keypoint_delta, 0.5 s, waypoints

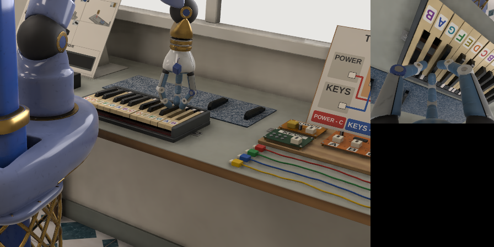R 3 547 1601, -3 100 -6, -83 0 56, 24, tips 0 -20 146, 18 9 145, -17 9 145. Base. Camera 611, 2 35 94, 100 -5 0

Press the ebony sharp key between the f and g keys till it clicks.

R500486500505499497496500502t500499501i502504503m498503503 B500500500
